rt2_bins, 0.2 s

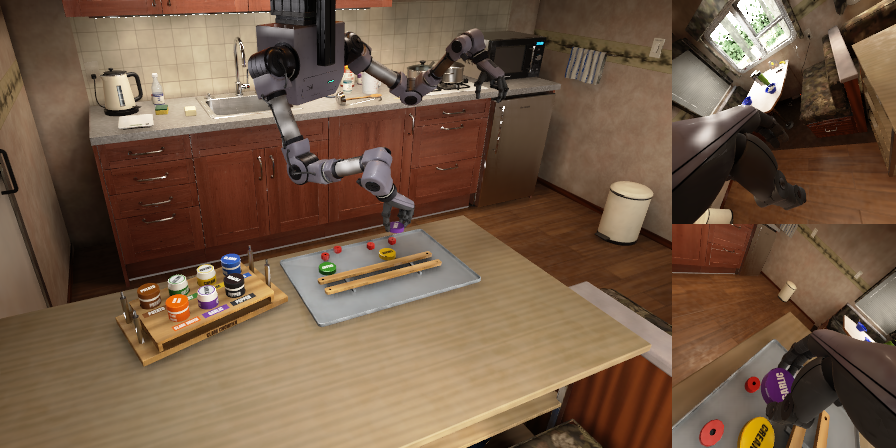R 520 -182 930, 1 0 -100, 32 95 0, 46, tips 15 16 124, 23 77 125, 5 77 125, -12 43 56, -28 40 51. L 539 459 1214, 0 0 -100, -100 -1 0, 66, tips 15 -6 125, 24 -88 125, 5 -87 126, -11 -40 66, -27 -38 59. Base. Camera 1164 -1396 1673, -52 71 -48, 81 59 1

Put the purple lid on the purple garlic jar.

0 122 111 132 128 127 98 173 128 128 128 128 128 128 128 128 128 128 128 128 128 128 128 128 128 128 128 128 128 79 128 128 128 128 128 128 128 128 128 128 128 128 128 128 128 128 128 128
